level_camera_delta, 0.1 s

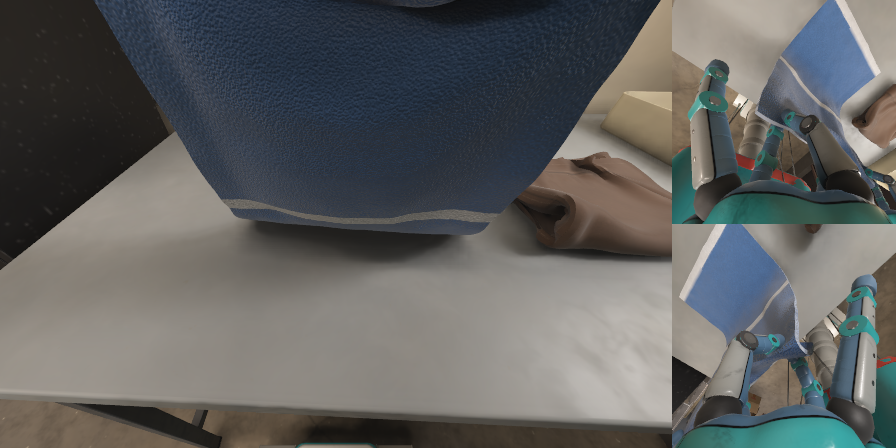R 121 -8 149, 2 99 14, -13 14 -98, 1, tips 0 -7 120, 85 0 118, 0 7 119, -76 0 121. L -101 -48 178, 1 99 14, 14 -14 98, 0, tips 0 5 125, 75 0 122, 0 -7 128, -85 0 117. Base. Head 0 43. Camera 1046, 0 68 73, 100 0 0

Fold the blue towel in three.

R500507495500500500499t500518486i500500500m500475480r500500500 L499507496t500470477i500500500m500546461r500500500 B500500500
